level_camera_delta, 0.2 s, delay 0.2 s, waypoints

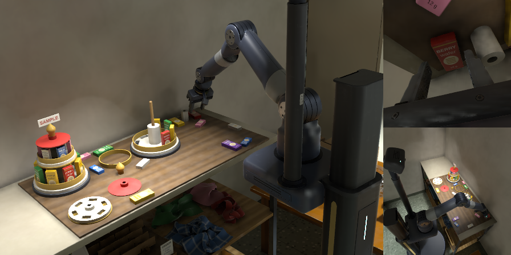R -30 835 2011, -22 88 41, -89 0 -46, 50. Base. Camera 890, -3 42 91, 100 6 0

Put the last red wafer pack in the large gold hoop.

R498500500500500500500 B500500500
